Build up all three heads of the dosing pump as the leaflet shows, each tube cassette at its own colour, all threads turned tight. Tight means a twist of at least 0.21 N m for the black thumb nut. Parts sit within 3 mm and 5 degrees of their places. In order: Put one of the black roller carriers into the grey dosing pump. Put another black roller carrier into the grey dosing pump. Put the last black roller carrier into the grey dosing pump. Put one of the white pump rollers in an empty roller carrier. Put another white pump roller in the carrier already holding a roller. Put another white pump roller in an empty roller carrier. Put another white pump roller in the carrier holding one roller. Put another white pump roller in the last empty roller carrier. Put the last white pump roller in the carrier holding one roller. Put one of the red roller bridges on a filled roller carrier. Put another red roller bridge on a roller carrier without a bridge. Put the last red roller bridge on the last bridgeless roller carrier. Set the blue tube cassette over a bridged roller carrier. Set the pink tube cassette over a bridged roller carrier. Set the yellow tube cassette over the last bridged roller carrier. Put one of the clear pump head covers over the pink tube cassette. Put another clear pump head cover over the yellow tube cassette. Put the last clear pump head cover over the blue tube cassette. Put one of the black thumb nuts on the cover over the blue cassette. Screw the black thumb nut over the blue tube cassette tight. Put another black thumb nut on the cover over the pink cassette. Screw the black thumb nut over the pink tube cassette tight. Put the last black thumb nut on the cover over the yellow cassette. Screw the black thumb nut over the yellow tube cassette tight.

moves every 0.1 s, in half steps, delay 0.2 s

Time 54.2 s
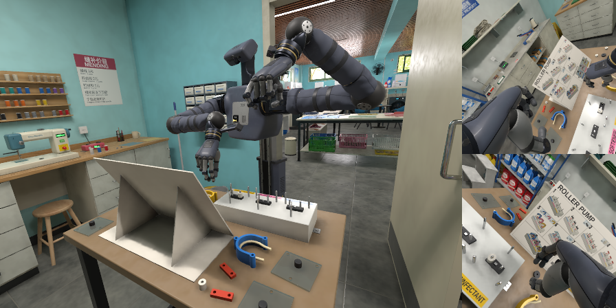C515 R471570438500600500461500408026t515526624i524567626m506568625r490540566l478539560e425528520 L522510399499600500590501544029t516484607i516423608m506456574r490460566l479461559e608505426

R397526529500532500500
R397528529500532500500
R399528528500530500500e471508548
R399530528500532500500e478516544
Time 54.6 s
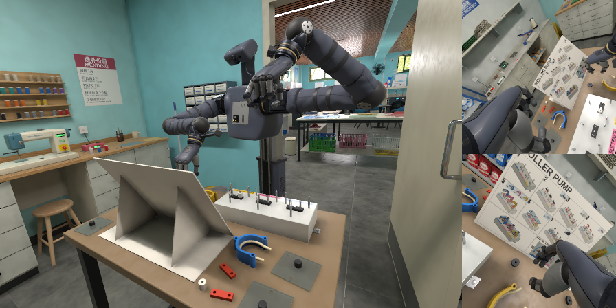C515 R447577445501600500439501421026t515526624i524567626m506568625r490540566l478539560e417531531 L522510399499600500590501544029t516484607i516423608m506456574r490460566l479461559e608505426

R399530528501532502500e483522544
R399530528501532502500e484516541
R399530528500532500500
R400532530500530500500
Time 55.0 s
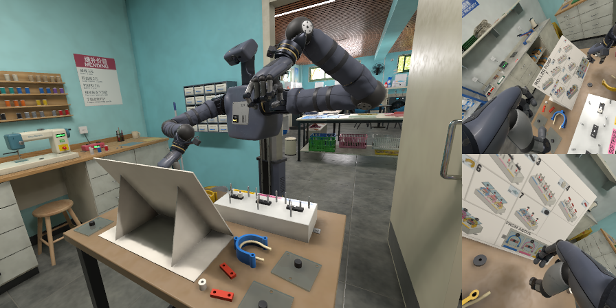C515 R425583451500600500422500437026t515526624i524567626m506568625r490540566l478539560e413534540 L522510399499600500590501544029t516484607i516423608m506456574r490460566l479461559e608505426

R402530529500530500500
R410526524500528500500
R425522521501524502500
R445516516501518502500e496498509
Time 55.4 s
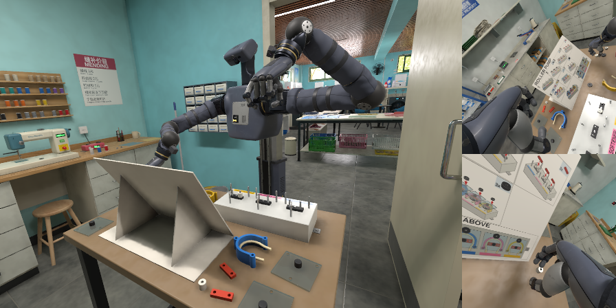C515 R407589456501600500412501453026t515526624i524567626m506568625r490540566l478539560e411536547 L522510399499600500590501544029t516484607i516423608m506456574r490460566l479461559e608505426

R463510511498512501500
R482504505
hold
R500500500
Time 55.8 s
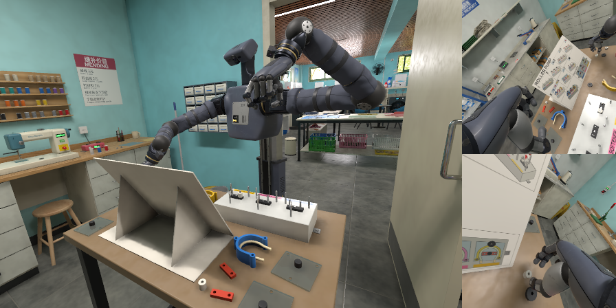C515 R398591459501600500407500462026t515526624i524567626m506568625r490540566l478539560e410536549 L522510399499600500590501544029t516484607i516423608m506456574r490460566l479461559e608505426

hold
R500502500
R502518499
R502536499
R502544499
R502540499
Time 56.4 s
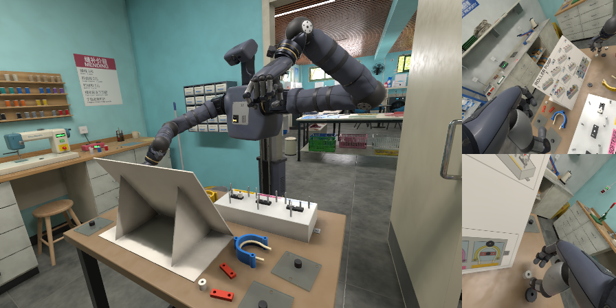C515 R398595458500600500408500462026t515526624i524567626m506568625r490540566l478539560e411538548 L522510399499600500590501544029t516484607i516423608m506456574r490460566l479461559e608505426

R500530500
R501520502
R501510502
hold
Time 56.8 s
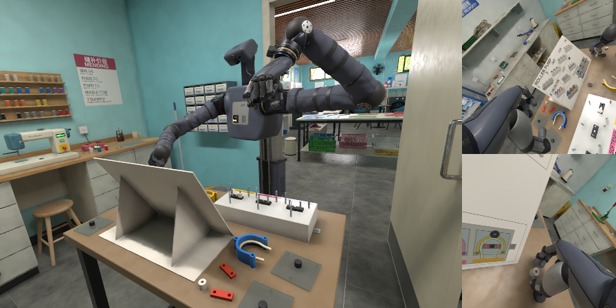C515 R398602458501600500408500462026t515526624i524567626m506568625r490540566l478539560e412542548 L522510399499600500590501544029t516484607i516423608m506456574r490460566l479461559e608505426

hold
Rt500505500i500495500m500496500
Ri500494500m500495500
Rt500505500i500494500m500495500
Rt500505500i500493500m500495500
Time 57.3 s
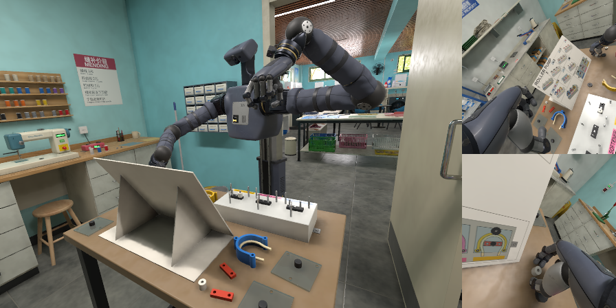C515 R398602458500600500408500462022t515528625i524565626m506566625r490540566l478539560e412542548 L522510399499600500590501544029t516484607i516423608m506456574r490460566l479461559e608505426

Rt500505500i500494500m500495500
Rt500505500i500493500m500495500
Rt500501499i500497499m500499499
Rt501506498i499496498m500498499r500500499
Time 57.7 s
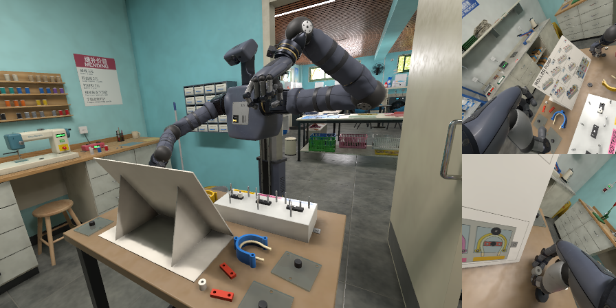C515 R398602458500600500408500462011t515533625i524558626m506560626r490540566l478539560e412542548 L522510399499600500590501544029t516484607i516423608m506456574r490460566l479461559e608505426

Rt501511497i498495498m500497498r500500497l501501498
Rt502513496i498494498m500495498
R500498500r500500497l501501497
R500488500i499493498m500494498r500500497
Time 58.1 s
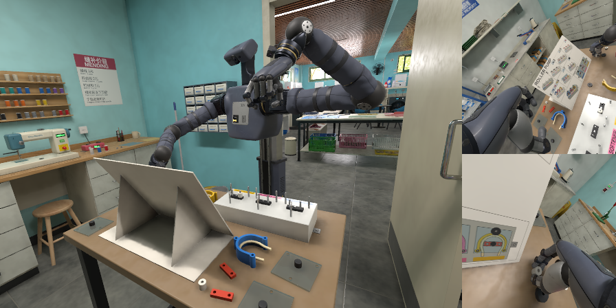C515 R398602458500600500408500462009t515534624i524557626m506560625r490540564l479540558e412542548 L522510399499600500590501544029t516484607i516423608m506456574r490460566l479461559e608505426

R504476498t501511497l500500498
R524470494500494500500r500500497l500500498e494482494
R551466488500488500500
R575466482502486499500i498493497r500501497l500501498
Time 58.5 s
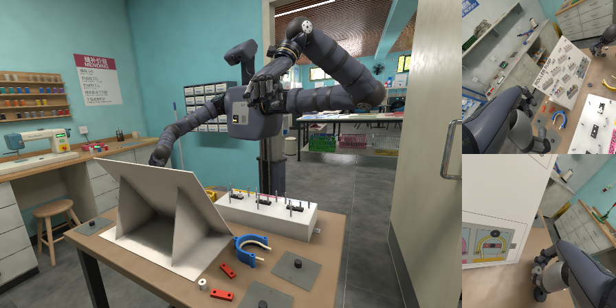C515 R400598458500600500408500460009t515534624i524557626m506560625r490540561l479540555e412540548 L522510399499600500590501544029t516484607i516423608m506456574r490460566l479461559e608505426

R592468477502484499500
R602470474500480500500r500501498l500501498
R605470475500480500500e516494462
R605472475500480500500t501512496r500501498l500501498e519492455
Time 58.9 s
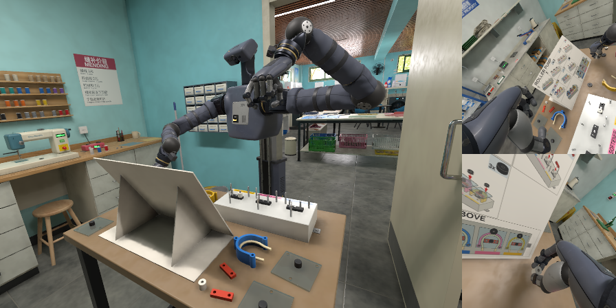C515 R419591453500600500414500449009t515534624i524556626m506560625r490541558l478541553e414539543 L522510399499600500590501544029t516484607i516423608m506456574r490460566l479461559e608505426

R605472475500480500500e524494453
R603470476500480500500e528494451
R602470474500480500500r499501499l500500499e531494449
R605472475502480499500e537494446
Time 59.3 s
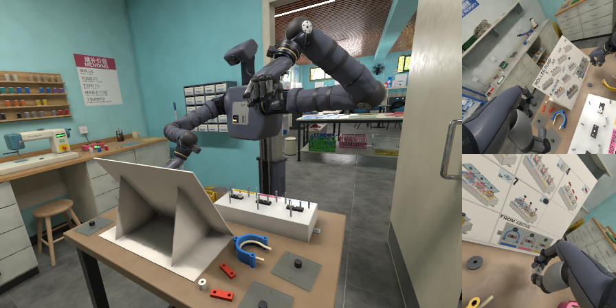C515 R439586448500600500421500439009t515534624i524556626m506560625r490542556l478542551e418537533 L522510399499600500590501544029t516484607i516423608m506456574r490460566l479461559e608505426

R605470475502480499500e541492446
R603470476499482498500e544490447
R602470474499482498500e548488446
R602472474500480500500e553488446
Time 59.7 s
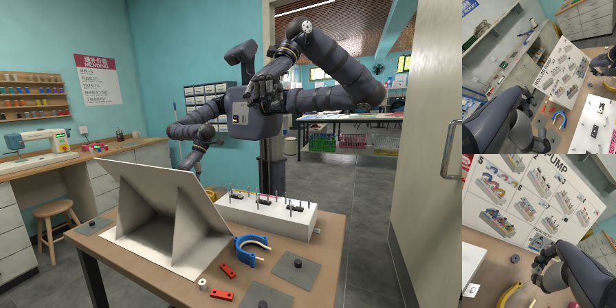C515 R464579442500600500432500427009t515534624i524556626m506560625r490542556l478542551e427536521 L522510399499600500590501544029t516484607i516423608m506456574r490460566l479461559e608505426

R602472474500480500500e555488450
R593478479500482500500e553488455
R579484482500486500500
R555496488500490500500
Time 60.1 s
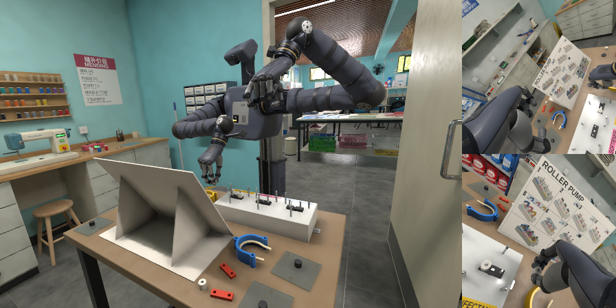C515 R483573437500600500442501419008t515534624i524556626m506560625r490542556l478542551e438533510 L522510399499600500590501544029t516484607i516423608m506456574r490460566l479461559e608505426

R535506492499492498500
R516506496
hold
hold
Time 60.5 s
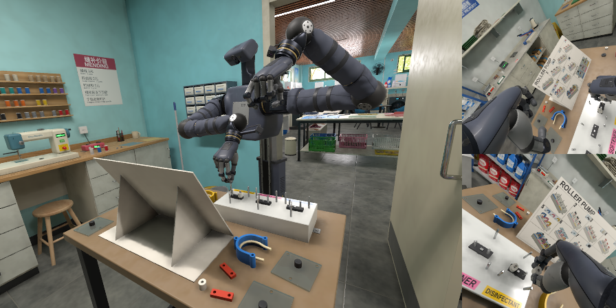C515 R494573435500600501448501415008t515534624i524556626m506560625r490542556l478542551e444533507 L522510399499600500590501544029t516484607i516423608m506456574r490460566l479461559e608505426

hold
R502510499
R504520498
R502522499
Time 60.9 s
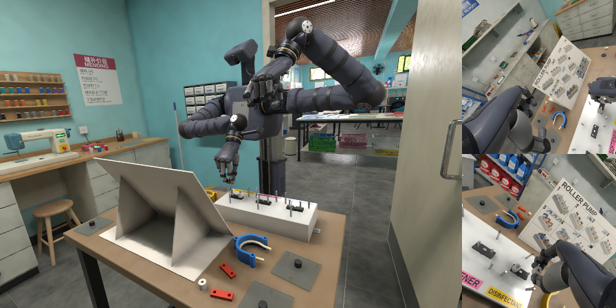C515 R494575434501600500448501415008t515534624i524556626m506560625r490542556l478542551e444533507 L522510399499600500590501544029t516484607i516423608m506456574r490460566l479461559e608505426

R500520500
R498518501
R500514500
R500512500i499494498r500501500
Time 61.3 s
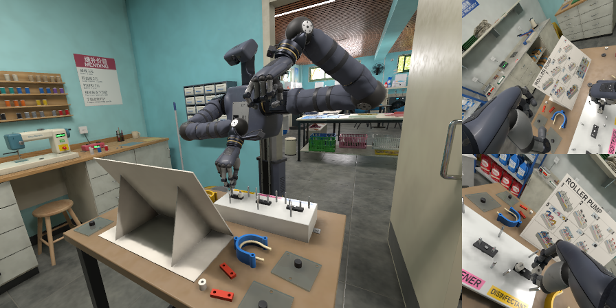C515 R494579434501600500448501415008t515534624i524556626m506560625r490542556l478542551e445536508 L522510399499600500590501544029t516484607i516423608m506456574r490460566l479461559e608505426

R501510502
hold
hold
R500500500
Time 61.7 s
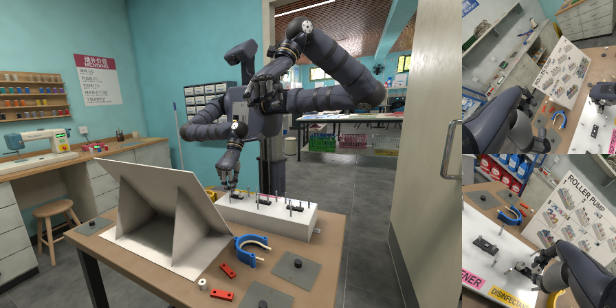C515 R494580434501600500448501415008t515535624i525556626m506560625r490543556l478542551e445537508 L522510399499600500590501544029t516484607i516423608m506456574r490460566l479461559e608505426

hold
R500502500
R500510500
R501520502
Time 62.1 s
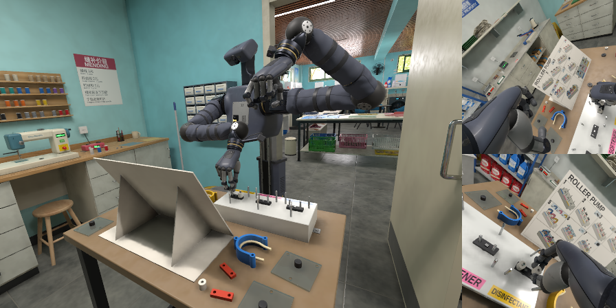C515 R494581434501600500448501415008t515535624i525556626m506560625r490543556l478542551e445537508 L522510399499600500590501544029t516484607i516423608m506456574r490460566l479461559e608505426

R500520500
R500516500
R500512500
R500508500t501509498i498496499m500495498
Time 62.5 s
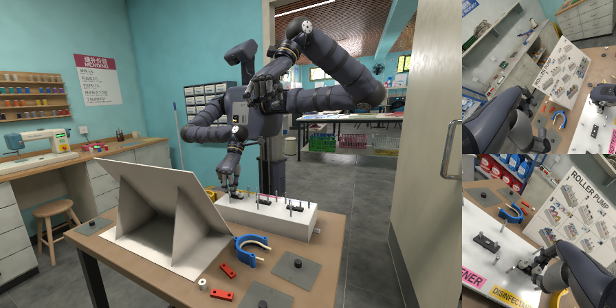C515 R494585434501600500448501415008t515535624i525556626m506560625r490543556l478542551e446539508 L522510399499600500590501544029t516484607i516423608m506456574r490460566l479461559e608505426

Rt500503499i499499499m500498499
Rt500499500i500501500m500501500
Rt500498500i501502500m500502500
Rt500497500i501503500m500504500
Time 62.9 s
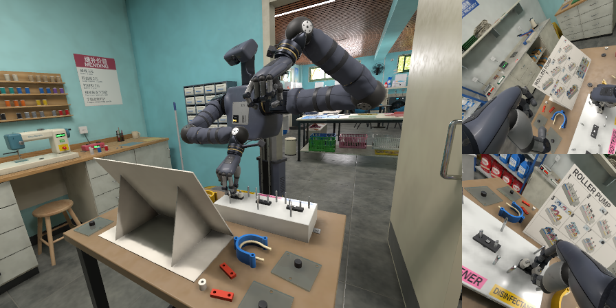C515 R494585434501600500448501415011t515533625i524558626m507561625r490543556l478542551e446539509 L522510399499600500590501544029t516484607i516423608m506456574r490460566l479461559e608505426

Rt500496500i500504500m500505500
Rt500494500i499508500m500506500r500498504l501498504
Rt500497500m500503500r500499503l500499503
Rr500498507l501498506
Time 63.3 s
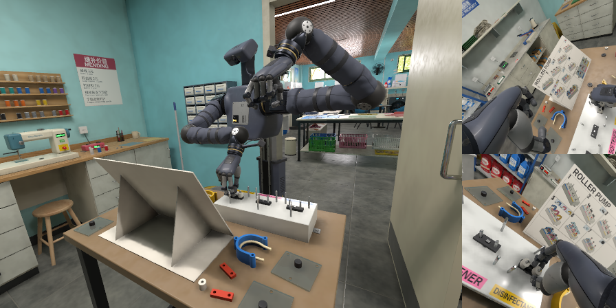C515 R494585434501600500448501415020t515529625i525562626m507565625r490543556l478541551e446539509 L522510399499600500590501544029t516484607i516423608m506456574r490460566l479461559e608505426

Rr500500504
Rr500500504l500500503 L498498501
R499498503r500500502l500500502 L487492505
R498492501t500498500i500501500m500501500r500500502e498490496 L471484509499498498500
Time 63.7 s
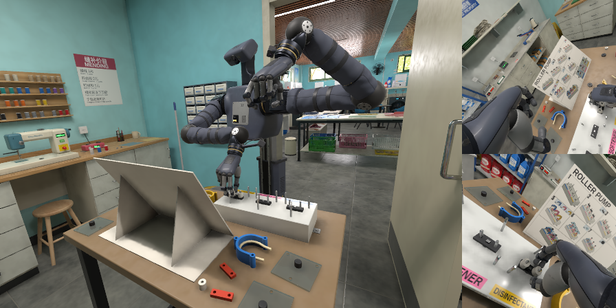C515 R495585434501600500448501415024t515527625i524567626m507567625r490541563l478539557e446539509 L522510399499600500590501544029t516484607i516423608m506456574r490460566l479461559e608505426

R498480501500502500500e497484495 L447484515
R494466501500504500500r500500501l501500501 L425488521500496500500
R479454503500508500500r500499501 L408494527500496500500
R457448505500514500500 L396498531500494500500
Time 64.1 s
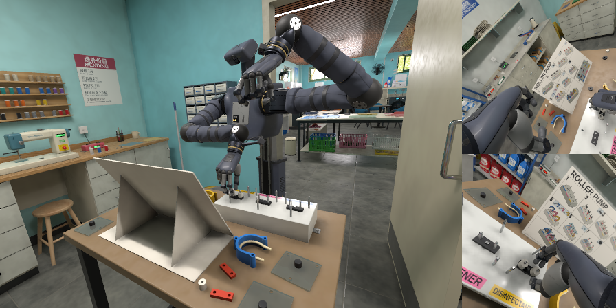C515 R494581434500600500447500415027t514526625i524567626m507568625r490541565l478539559e445537508 L511507402500600500589500545029t516484607i516423608m506456574r490460566l479461559e599503419

R431458511500518500500r500499501l500500501e458464511 L391500534500494500500
R406474512500520500500e442458523 L390498533500494500500e401478465
R396490514500522500500e442472532 L392498532500494500500
R394502515500522500500 L395500532
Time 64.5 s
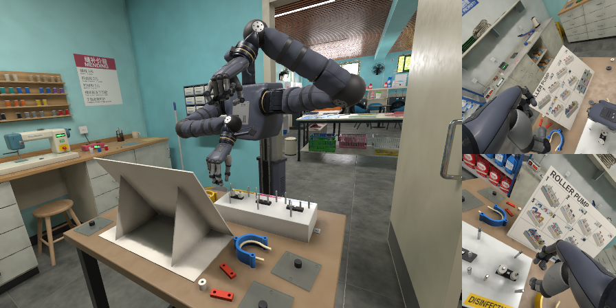C515 R480573436500600500437500423027t514526624i524567626m507568625r490540566l479539560e436530511 L489507408500600501587500549029t516484607i516423608m506456574r490460566l479461559e578500410

R395510516500522500500 L406504528498496501500
R396514518501522502500 L421506523498496501500
R398516522501522502500 L445512516
R400518525500522500500e460504547 L467516511501498502500
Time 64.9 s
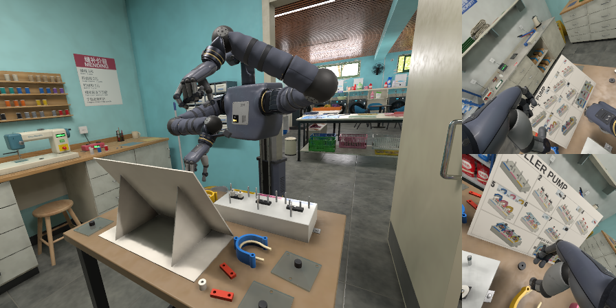C515 R458574439500600500425500434027t514526624i524567626m507568625r490540566l479539560e426530520 L468507414501600500586499552029t516484607i516423608m506456574r490460566l479461559e558496407

R401516531500522500500e461502549 L485510506
R402516538500522500500e462500551
R405516543500522500500
R405516547501522502500
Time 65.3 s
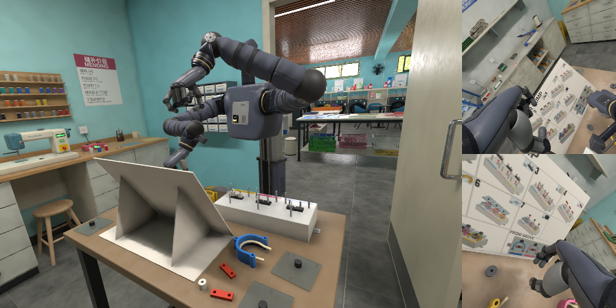C515 R436578446501600500415501447027t514526624i524567626m507568625r490540566l479539560e417531530 L464510416500600501585500553029t516484607i516423608m506456574r490460566l479461559e554497407

R407516551501522502500
R412516555500522500500
R414516560500522500500
R415516562500522500500
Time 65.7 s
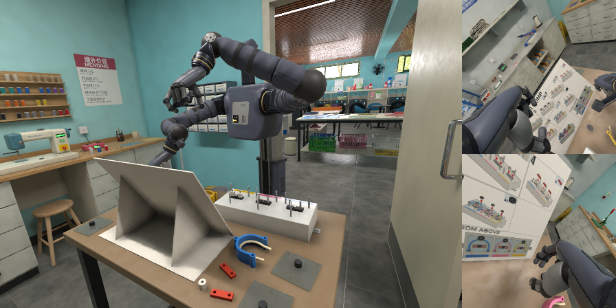C515 R414582458501600500407501464027t514526624i524567626m507568625r490540566l479539560e411532543 L464510416500600501585500553029t516484607i516423608m506456574r490460566l479461559e554497407

R415516562500522500500
R419520560500522500500
R428522553501520502500
R442524543501516502500
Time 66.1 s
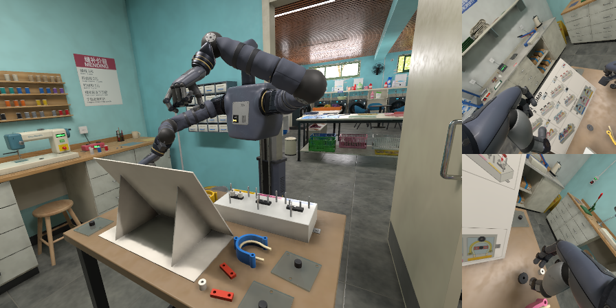C515 R398585470501600500403501478027t514526624i524567626m507568625r490540566l479539560e407534556 L464510416500600501585500553029t516484607i516423608m506456574r490460566l479461559e554497407

R462526530500512500500
R477524517500508500500
R490514508e499498503
hold
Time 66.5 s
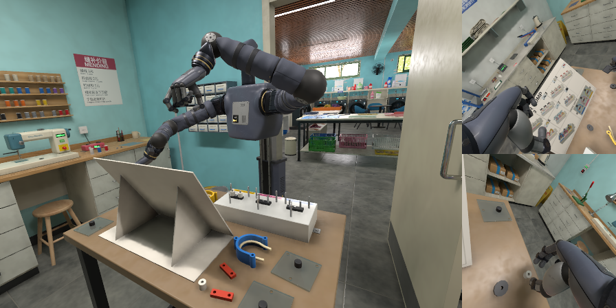C515 R388591477501600500401501487027t514526624i524568626m507568625r490540566l479539560e406536561 L464510416500600501585500553029t516484607i516423608m506456574r490460566l479461559e554497407

hold
hold
R504518498
R504538498
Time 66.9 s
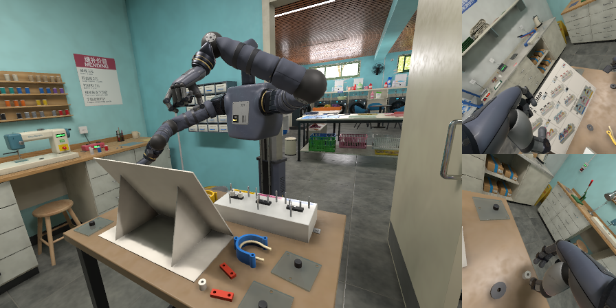C515 R388591477500600500401500487027t514526624i524568626m507568625r490540566l479539560e406535561 L464510416500600501585500553029t516484607i516423608m506456574r490460566l479461559e554497407

R503546501
R500540500
R500530500
R500520500
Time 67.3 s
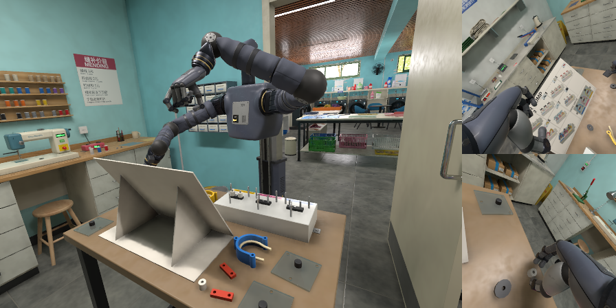C515 R389601477500600500401500487027t514526624i524568626m507568625r490540566l479539560e408539560 L464510416500600501585500553029t516484607i516423608m506456574r490460566l479461559e554497407

hold
hold
hold
Rt501506500i500494500m500495500
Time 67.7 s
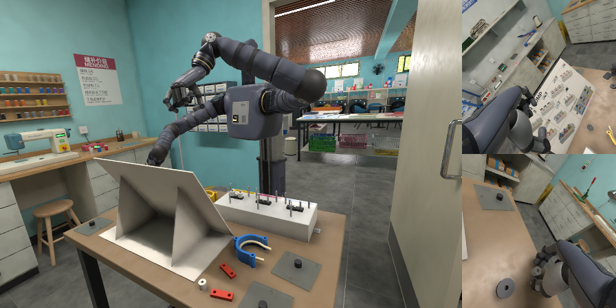C515 R389602477500600500401500487027t514526624i524567626m507568625r490540566l479539560e408541560 L464510416500600501585500553029t516484607i516423608m506456574r490460566l479461559e554497407

hold
Ri500493500m500495500
Rt500505500i500493500m500495500
Rt500504500i500493500m500495500
Rt500505500m500495500
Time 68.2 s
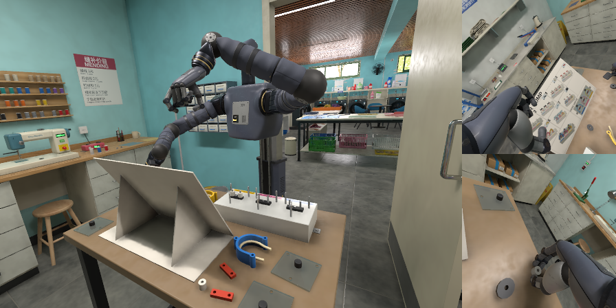C515 R389602477500600500401500487013t515532625i524559626m507561626r490540566l479539560e408541560 L464510416500600501585500553029t516484607i516423608m506456574r490460566l479461559e554497407

Rt500502499m500499499
Rt501507498i499496498m499498499r500500499l500500499
Rt501512496i498494497m499496497r500500497l500500497
Rt502514496i498493498m499495498l501500497
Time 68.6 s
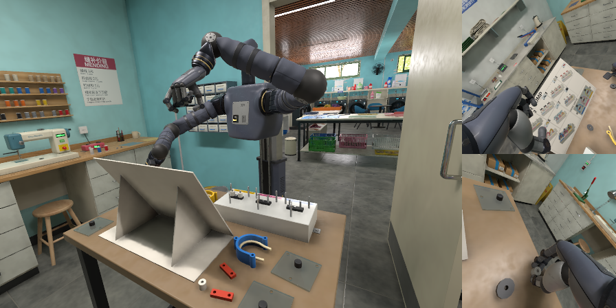C515 R389602477500600500401500487011t515532625i525557626m506560625r490540565l478539559e408541560 L464510416500600501585500553029t516484607i516423608m506456574r490460566l479461559e554497407

R500496500i498494498r500500497
R503486501i498493498m500495498r500500497l501501498
R509472495500498500500l501501498
R523462488500494500500r500500497l500500498
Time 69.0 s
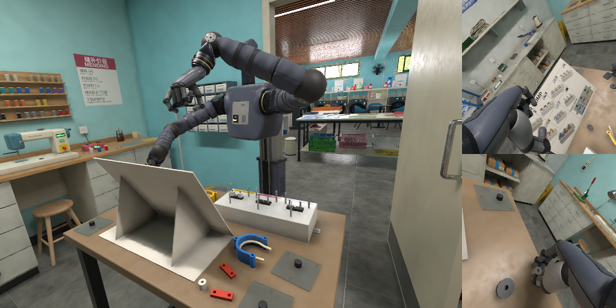C515 R389600477500600500401500487010t515534624i524557626m506560625r490540562l479540556e408540560 L464510416500600501585500553029t516484607i516423608m506456574r490460566l479461559e554497407

R542454477500490500500r500500497l500500498e496482484
R560448467500486500500e496476472
R570446462500484500500r500501497l500501498
R576448459500484500500
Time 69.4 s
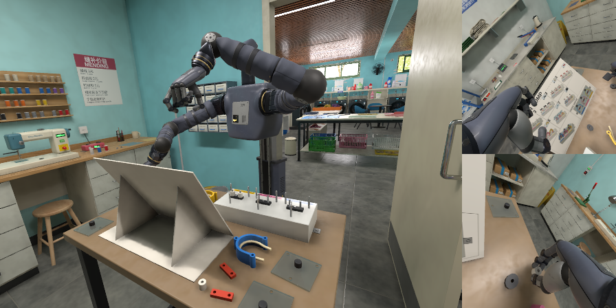C515 R397592473500600500402500480010t515534624i524557626m506560625r490540559l479540554e407537557 L464510416500600501585500553029t516484607i516423608m506456574r490460566l479461559e554497407

R578448455500484500500
R579448457502484499500r500501499l500501498
R572452461502484499500e512478450
R563462466500486500500
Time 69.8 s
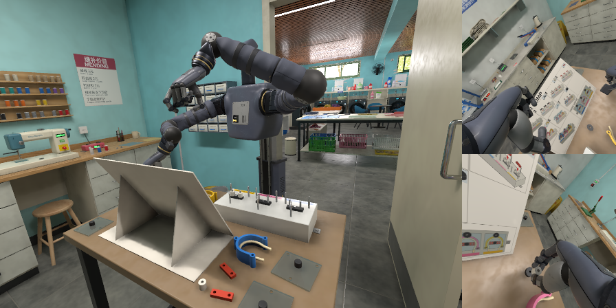C515 R414580463500600500405500469010t515534624i524557626m506560625r490541557l478541552e409534547 L464510416500600501585500553029t516484607i516423608m506456574r490460566l479461559e554497407

R551476472500490500500r499502499
R537492480499492498500
R519500489
R507502496
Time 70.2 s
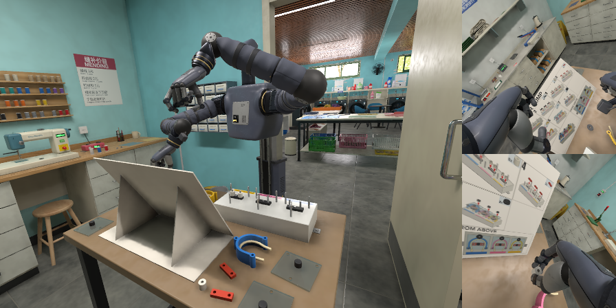C515 R425575457500600500408500460010t515534624i524557626m506560625r490543556l478542551e412531540 L464510416500600501585500553029t516484607i516423608m506456574r490460566l479461559e554497407

hold
hold
hold
B500500507
B500500521
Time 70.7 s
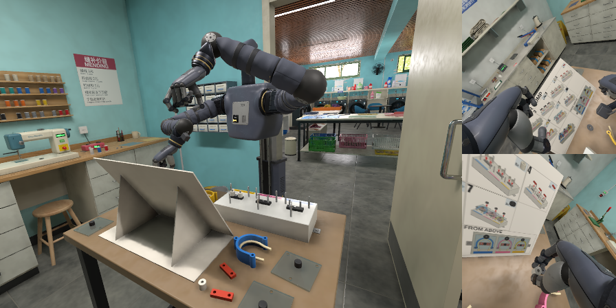C515 R426575457501600500408500460010t515534624i524557626m506560625r490543556l478542551e412532539 L464510416500600501585500553029t516484607i516423608m506456574r490460566l479461559e554497407

R502500499 L502500499 B500500537
R505500497 L505500497 B500500550
R505498497501498502500 L507500496 B500500561
R504498498 L506500499 B500500568
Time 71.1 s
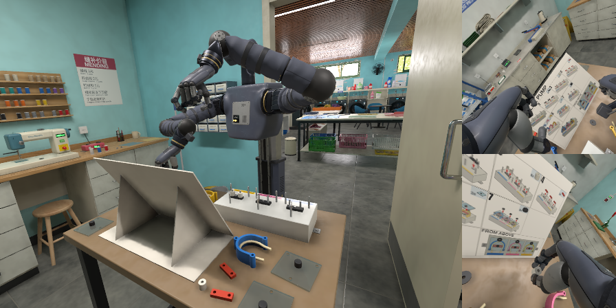C515 R437575445501600500414501450010t515534624i524557626m506560625r490543556l478542551e413532528 L479510409500600500578500562029t516484607i516423608m506456574r490460566l479461559e567497410

B500500572
B500500573
B500500571
B500500565
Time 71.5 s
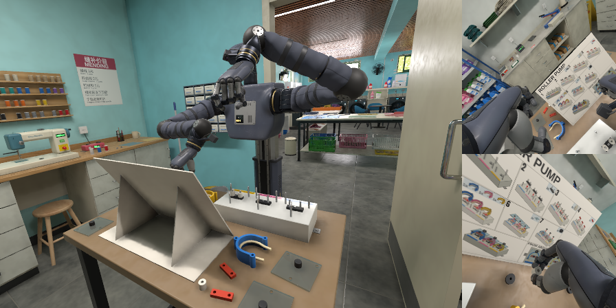C515 R457575428500600500425500434010t515534624i524557626m506559625r490543556l478542551e420532503 L506510401500600501565500576029t516484607i516423608m506456574r490460566l479461559e595497420

B500500555
B500500543
R496500502 B500500529
L494500501 B500500515
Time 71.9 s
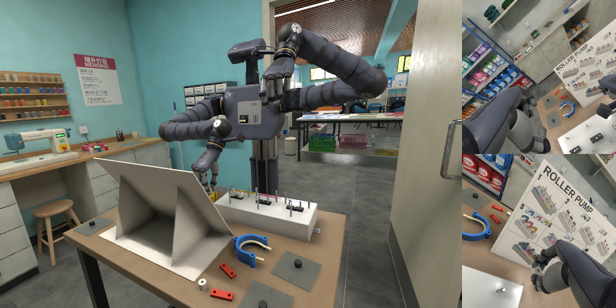C515 R478575417500600500437500422010t515534624i524557626m506559625r490543556l478542551e428532484 L531510399499600500551500586029t516484607i516423608m506456574r490460566l479461559e615497433

R495500503
L494500501
hold
R500500500 L500498500
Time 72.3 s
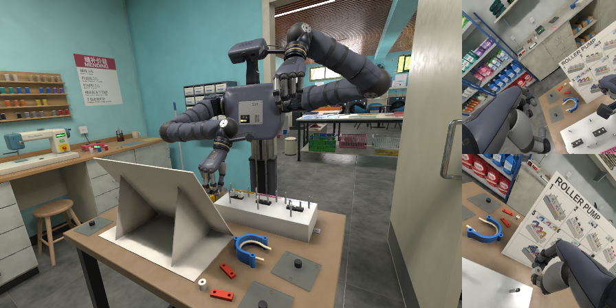C515 R481575416500600500439500421010t515534624i524557626m506559625r490543556l478542551e429532482 L534510399499600500549500587029t516484607i516423608m506456574r490460566l479461559e617497435

hold
R500500500500502500500
R500500500
hold
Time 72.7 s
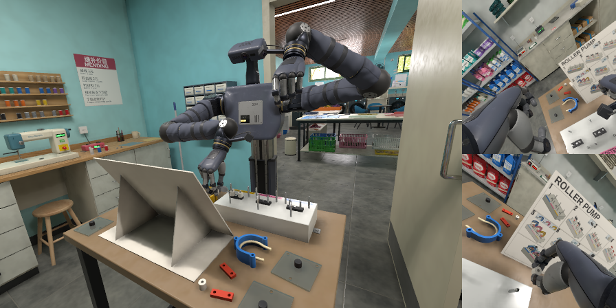C515 R481575416500600500439500421010t515534624i524557626m506559625r490543556l478542551e429532482 L534510399500600500549500587029t516484607i516423608m506456574r490460566l479461559e617497435

hold
R520490498500496500500
R542482498500490500500
R561482499500486500500t501511496
R575488500500486500500
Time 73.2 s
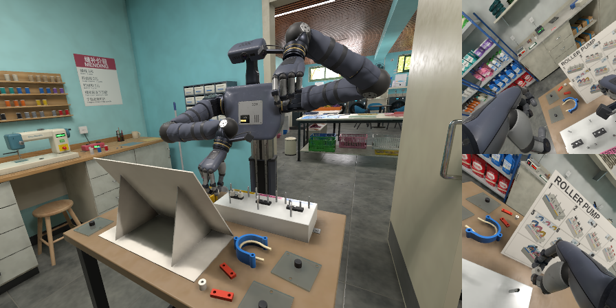C515 R485573416500600500441500419010t515534624i524557626m506559625r490543556l478542551e432531480 L533510399500600500549500587029t516484607i516423608m506456574r490460566l479461559e617497435

R587492500500484500500
R594494501500482500500e559492470
R597494502500482500500e564492472
R594496501500482500500e561480474
